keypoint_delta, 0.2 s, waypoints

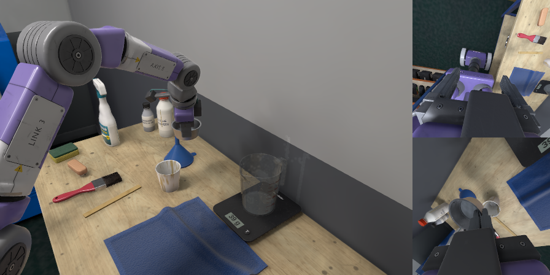R -71 432 785, -2 93 36, 4 36 -93, 7. L -638 204 495, 0 100 0, 83 0 56, 94. Camera 657, -1 50 87, 100 3 0

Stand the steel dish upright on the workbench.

R413500560493502493495498507 L500500500
